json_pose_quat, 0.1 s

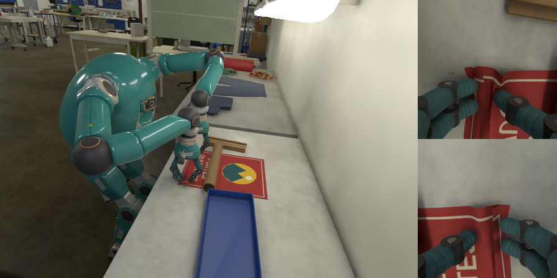R 409 -271 16, 0 -1 -100, -100 -5 0, 23, tips 0 -20 145, 12 20 146, -12 21 146. L 400 -74 17, 0 0 -100, 100 5 0, 15, tips 0 15 145, 12 -18 146, -12 -17 146. Base. Camera 588 -942 554, -14 87 -47, 98 20 8
{"right": {"position": [0.409, -0.271, 0.016], "rotation": [0.002, 0.725, -0.689, 0.003], "gripper": 0.023, "thumb": [0.000, -0.020, 0.145], "index": [0.012, 0.020, 0.146], "middle": [-0.012, 0.021, 0.146]}, "left": {"position": [0.400, -0.074, 0.017], "rotation": [0.001, 0.688, 0.726, -0.002], "gripper": 0.015, "thumb": [0.000, 0.015, 0.145], "index": [0.012, -0.018, 0.146], "middle": [-0.012, -0.017, 0.146]}, "base": [0.000, 0.000, 0.000]}

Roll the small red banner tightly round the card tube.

{"right": {"position": [0.413, -0.271, 0.012], "rotation": [0.003, 0.726, -0.688, 0.002], "gripper": 0.016, "thumb": [0.000, -0.017, 0.145], "index": [0.012, 0.016, 0.147], "middle": [-0.012, 0.018, 0.146]}, "left": {"position": [0.404, -0.073, 0.013], "rotation": [-0.001, 0.688, 0.726, -0.001], "gripper": 0.008, "thumb": [0.000, 0.011, 0.146], "index": [0.012, -0.014, 0.147], "middle": [-0.012, -0.012, 0.147]}}
